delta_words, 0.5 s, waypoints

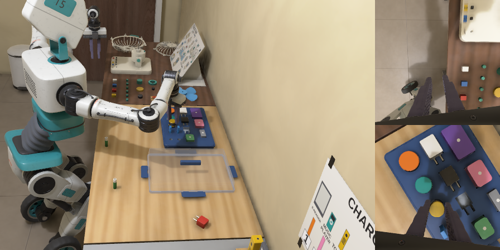R 30 1025 1614, 11 98 17, 84 0 -54, 34. L -449 930 2081, 0 100 1, 96 0 28, 26. Base. Camera 1091, 5 55 84, 100 -10 0

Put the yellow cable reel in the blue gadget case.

R right 2 down 8 away 2 tipaway 0 close 10 B500500500
